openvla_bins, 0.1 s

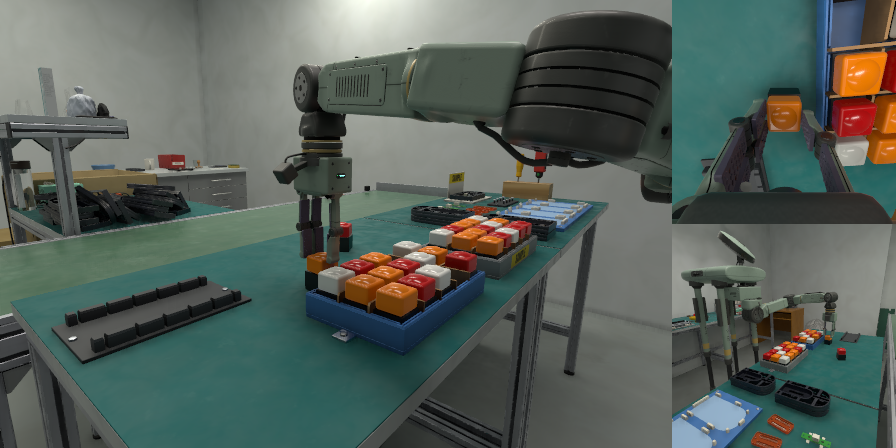R -23 40 622, -1 98 21, 69 16 -71, 38. Base. Camera 241, 0 -98 -21

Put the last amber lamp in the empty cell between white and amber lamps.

128 125 127 128 128 128 0 128 128 128
